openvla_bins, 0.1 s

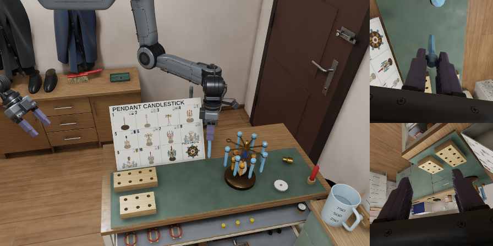R -556 19 1108, 57 75 35, 32 -59 75, 60. L 100 49 1134, -2 87 49, -9 49 -87, 19. Base. Camera 1016, 2 -78 -63

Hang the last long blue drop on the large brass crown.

128 128 128 128 128 128 163 144 114 128 135 117 121 27 128 128 128
